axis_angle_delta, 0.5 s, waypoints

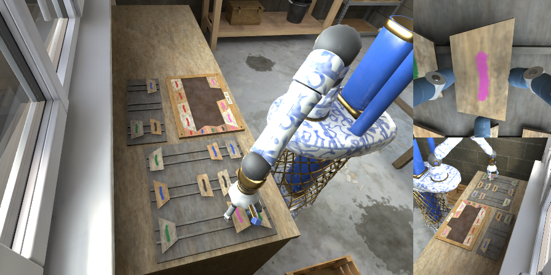R 449 301 36, 0 1 -100, 87 -50 -1, 60, tips 0 -38 147, 32 18 147, -34 20 146. Base. Camera 702 587 781, -23 -61 -76, -96 25 10

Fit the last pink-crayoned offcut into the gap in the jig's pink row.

position: -3.5 -18.0 1.5; rotation: -0.99 0.16 0.02 3.5; gripper: 5.6; thumb: 0.0 0.2 0.0; index: -0.2 -0.3 -0.1; middle: 0.0 -0.1 0.0
base: 0.0 0.0 0.0
